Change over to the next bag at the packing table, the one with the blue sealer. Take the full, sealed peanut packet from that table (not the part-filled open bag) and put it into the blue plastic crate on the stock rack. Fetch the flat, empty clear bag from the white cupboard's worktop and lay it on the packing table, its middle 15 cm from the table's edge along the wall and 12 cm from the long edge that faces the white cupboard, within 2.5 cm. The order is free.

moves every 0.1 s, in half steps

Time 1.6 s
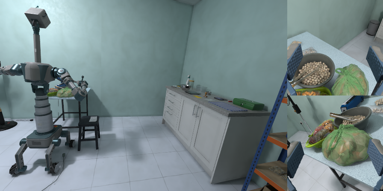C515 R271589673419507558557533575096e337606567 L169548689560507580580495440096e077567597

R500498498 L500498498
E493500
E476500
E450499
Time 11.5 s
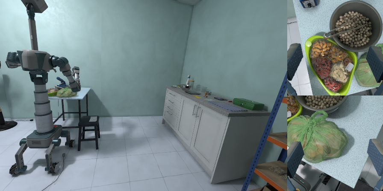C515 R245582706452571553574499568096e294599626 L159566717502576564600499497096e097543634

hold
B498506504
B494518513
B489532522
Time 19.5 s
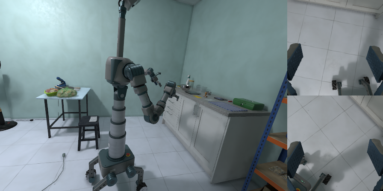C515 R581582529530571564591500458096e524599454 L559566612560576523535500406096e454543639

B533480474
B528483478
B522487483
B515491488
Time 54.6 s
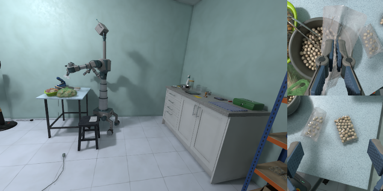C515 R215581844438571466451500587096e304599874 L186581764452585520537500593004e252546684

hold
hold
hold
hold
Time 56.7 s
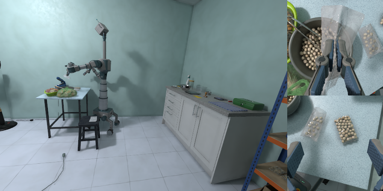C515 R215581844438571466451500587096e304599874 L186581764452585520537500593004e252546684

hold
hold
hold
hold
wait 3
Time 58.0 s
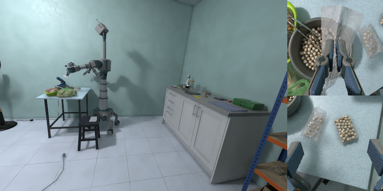C515 R215581844438571466451500587096e304599874 L186581764452585520537500593004e252546684

hold
hold
hold
hold
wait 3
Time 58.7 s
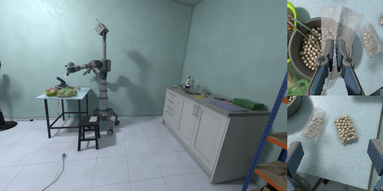C515 R215581844438571466451500587096e304599874 L186581764452585520537500593004e252546684

hold
hold
hold
hold
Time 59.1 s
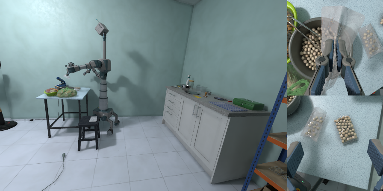C515 R215581844438571466451500587096e304599874 L186581764452585520537500593004e252546684

hold
hold
hold
hold
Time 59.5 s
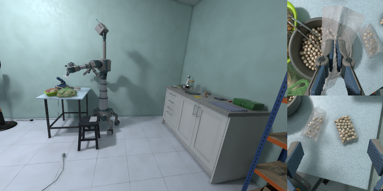C515 R215581844438571466451500587096e304599874 L186581764452585520537500593003e252546684

hold
hold
hold
hold
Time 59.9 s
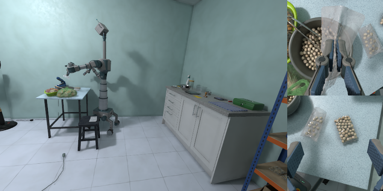C515 R215581844438571466451500587096e304599874 L186581764452585520537500593003e252546684

hold
hold
hold
hold
hold
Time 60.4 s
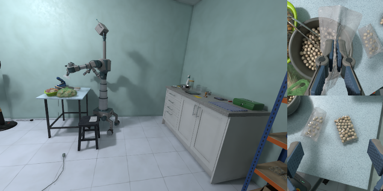C515 R215581844438571466451500587096e304599874 L186581764452585520537500593004e252546684

hold
hold
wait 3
R498506499
R489518499501498498500
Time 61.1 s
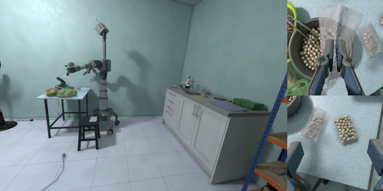C515 R214582844438571466451500587096e304599874 L186581764452585520537500593004e252546684

R478538496503496495500
R467554495505494494500
R460570493506492492500
R454578493506492492500e482496489
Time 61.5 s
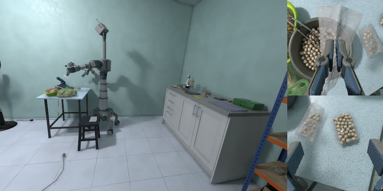C515 R207594843443575465447500585096e303599874 L186581764452585520537500593004e252546684

R452582492506492492500e476496484
R453580491506492492500e473492485
R454580493508492491500e467490487
R454582493508492491500e462486484
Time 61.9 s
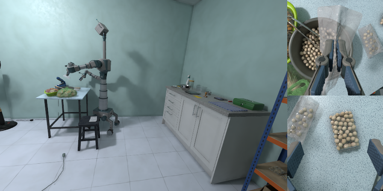C515 R196612841451580465442500581096e297597871 L186581764452585520537500593004e252546684

R452582492506492492500e457484482
R452578494507492494500e452478479
R457572494507494494500e452476479
R465560494507494494500e454476478
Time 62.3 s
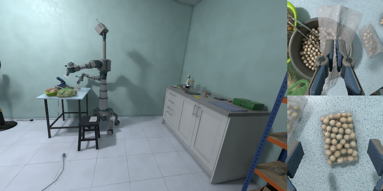C515 R185630839459585466437500578096e287593867 L186580764452585520537500593004e252546684

R476542497505496496500
R487524498
R496508501502500499500
hold
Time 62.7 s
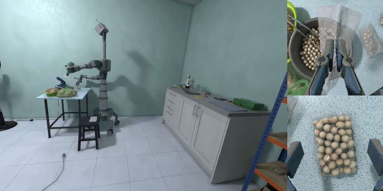C515 R181637839462587468435500576096e282590865 L186581764452585520537500593004e252546684

hold
R502498501
hold
hold
hold
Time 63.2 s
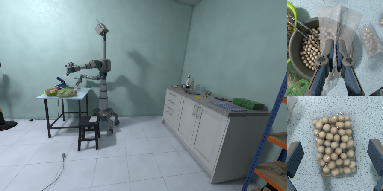C515 R181637839462587468435500576096e282590865 L186581764452585520537500593004e252546684

hold
hold
hold
hold
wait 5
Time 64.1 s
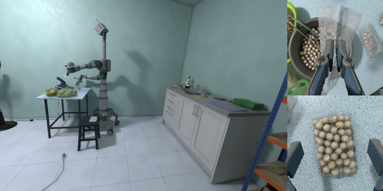C515 R181637839462587468435500576096e282590865 L186581764452585520537500593004e252546684

R505504503
R507514504501502498500e496494507
R510528505503502495500e494492514
R512534507503502497500
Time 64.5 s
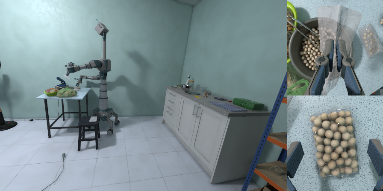C515 R182642839463588470436500577096e282590866 L186581764452585520537500593004e252546684

R510534505503502497500
R507528502
R502524499
R502526499
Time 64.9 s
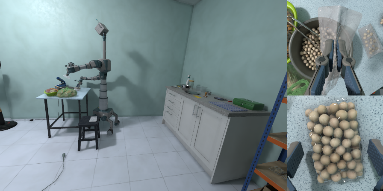C515 R183649839464589471437500577096e282590866 L186581764452585520537500593004e252546684

R500520500
R502516501
R502506501
hold
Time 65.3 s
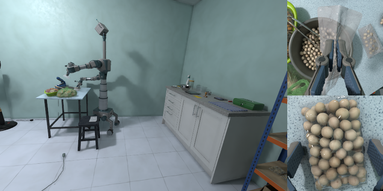C515 R183652839464589471437500577096e282590865 L186581764452585520537500593004e252546684

hold
R502498501500500500490
R502498501500500500490
R502498501500500500490
R502502501500500500460
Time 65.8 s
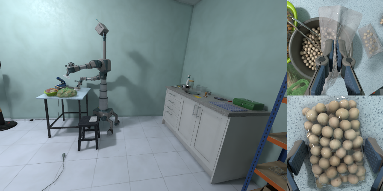C515 R183651839464589471437500577087e282590865 L186580764452585520537500593003e252546684

R500506500500500500490
R501508502500500500490
R502512501500500500490
R502512501500500500490
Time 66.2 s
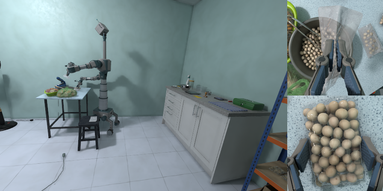C515 R183650840464588471437500577071e281589865 L186580764452585520537500593003e252546684

R502516499499500498490
R502516499501500498490
R504516499502500499490
R505518496500500500490
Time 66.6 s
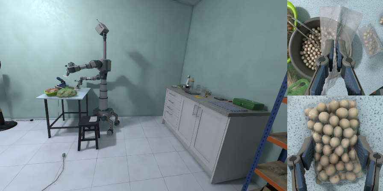C515 R183649840464589471437500577063e281589865 L187580764452585520537500593003e252546684

R503518497499500498490
R502520499499500498490
R502522499500500500490
R503522497500500500490
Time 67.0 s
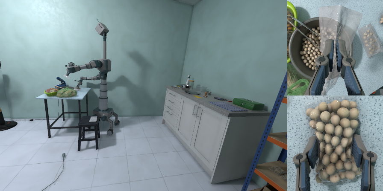C515 R183649840464588471437500577050e281589865 L187580764451585520537500593004e252546685

R503522497499500498490
R502524499
hold
hold
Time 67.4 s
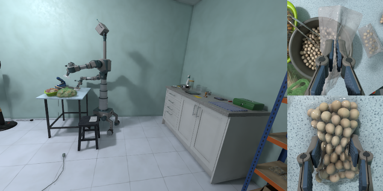C515 R183649840464588470437500577043e281589865 L187580764451585520537500593003e252546685

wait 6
R504512499
R506496500
R509470502
R509440503500500500500e507502510
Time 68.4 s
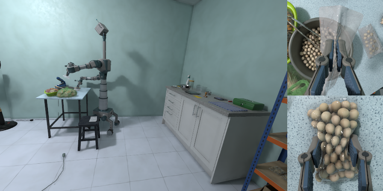C515 R184647840465589471437500577041e282590867 L186581764452585520537500593003e252546684

R510422505502500499500e503498510
R510426505
R507442504
R505460503
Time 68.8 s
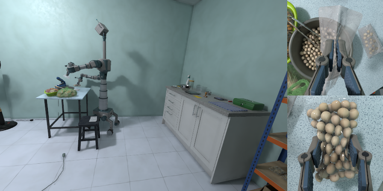C515 R185633841465589472437500578041e283590870 L186580764452585520537500593003e252546684

R502478501
hold
R502496501
hold
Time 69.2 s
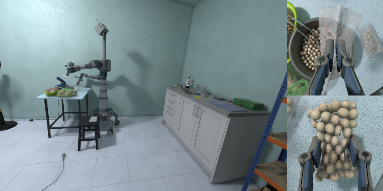C515 R185630841465589472437500577041e283589870 L186581764452585520537500593003e252546684

hold
hold
hold
hold
hold
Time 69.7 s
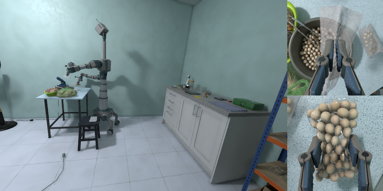C515 R185630841465589471437500577041e283589870 L186581764452585520537500593003e252546684

hold
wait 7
R511496501500502500500 L506502513500502500500
R518496503 L508510527500504500500
R523496506498502501500 L513522548500508500500
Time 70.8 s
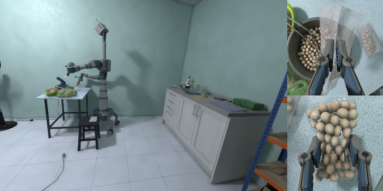C515 R187630841465589472437500578041e285590871 L187582766452585520539500592003e251547686

R525494507 L516532568500512500500
R535494506499504502500 L521540583498516501500
R545494510499506502500 L523542591501516502500
R555496510498506501500 L524544593501516502500
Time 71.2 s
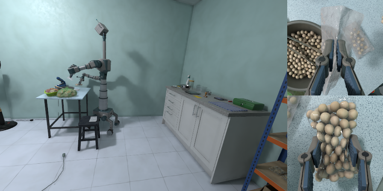C515 R194630842463589472440500580041e292594874 L190591783455586525548500588003e247552696

R560494511498506501500e551522510 L524544593500518500500
R562494511499506502500 L524546593500518500500
R562494511499506502500 L524544593500516500500
R562496511498506501500 L524544593500516500500
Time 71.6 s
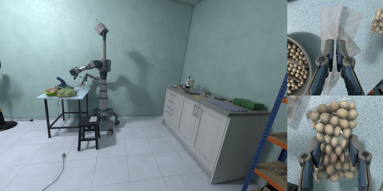C515 R207629845460588473444500583041e305598877 L195601803458586530559500581003e243558711

R562496511498506501500 L523546591501518502500
R562494511499506502500 L523546591502518501500
R561494509499506502500e557508508 L523546591502516499500
R561494509500506500500e557506504 L523544591500516500500
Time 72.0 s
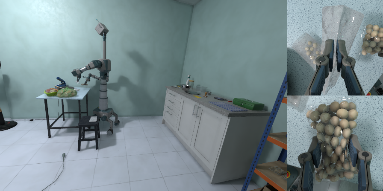C515 R220628847457587474448500585041e319601880 L200612824463586535569500573003e243563727

R561494509500506500500e557504508 L523544589501518502500
R561494509499506502500e559502509 L523546589502518501500
R561496509499506502500 L523550585502516499500
R561494509498506501500 L521550571500514500500
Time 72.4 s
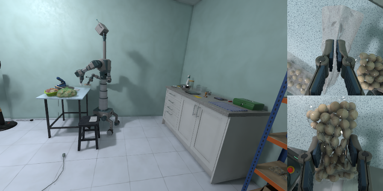C515 R233628849455586476452500588041e333601882 L205623843468586540577500563003e245567745

R561494509498506501500 L518554553501510502500
R561494507499506502500 L513560529502506501500
R561494507501508502500 L509562510502504499500
R562494506501506502500 L508558493
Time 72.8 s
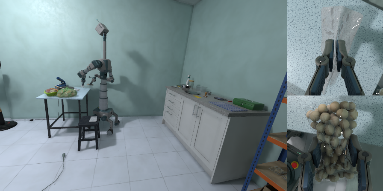C515 R246627852453585477457500590041e347599884 L208636852470586541581500559003e250570755

R561494509498506501500e567482501 L508550485
R555494509498506501500 L508538485
R550494506501506502500 L508528485
R539496505501504502500 L508524485
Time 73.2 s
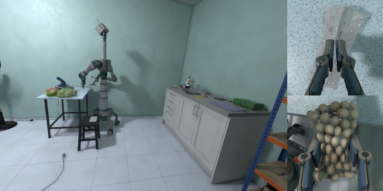C515 R258626854451584479461500592041e362594884 L210645849470586542581500558003e253574754

R528496502 L510524484
R521496502500502500500 L510520484
R517496501 L509516487
R512498498 L506508492
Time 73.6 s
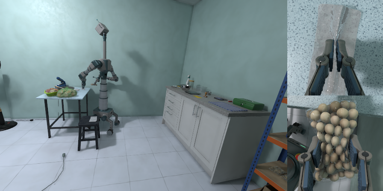C515 R263626855450584479462500593041e367592884 L211650847470586542581500558003e254576753

R506498498 L505506494
hold
hold
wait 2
R499496496
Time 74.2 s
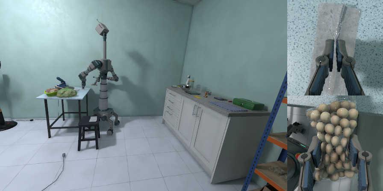C515 R264626855450584479462500593041e368592884 L212650847470585542581500558003e254576752

hold
hold
hold
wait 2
R501498498 L503506497498500501540
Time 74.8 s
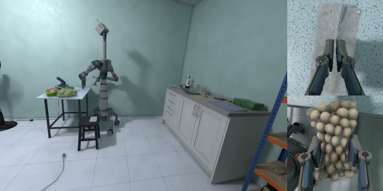C515 R263626854450584479462500593041e367592884 L212650847470585542581500558004e254576752

L503506497498500501540
L503506497499500498540
L501506496499500498539
hold
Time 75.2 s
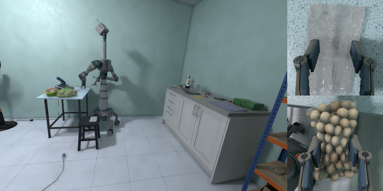C515 R263626854450584479462500593041e367592884 L212650847470586542581500558052e254576752

hold
hold
L503494497
L503482495
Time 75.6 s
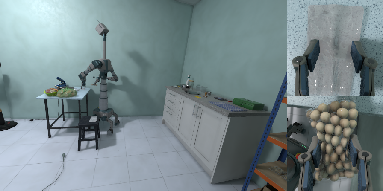C515 R263626854450584479462500593041e367592884 L212650846470586542581500558052e254576752

L503466495
L503450495500500500540
L504442493500500500540
L504436493500500500540
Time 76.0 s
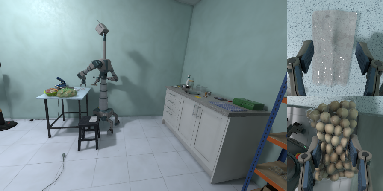C515 R263626854450584479462500593041e367592884 L212639845470586542581500558075e251574748

L506426492500500500530
L507408494e479476479
L508398491503498503500
L509394489508496506500
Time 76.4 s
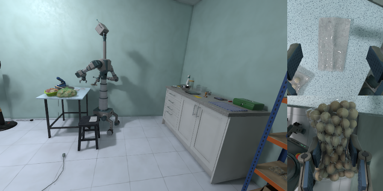C515 R263626854450584479462500593041e367592884 L213620844468584543580501559096e246569742

L511394486511496507500
L511394486514494511500
L511400488514494511500
L511408488514494511500
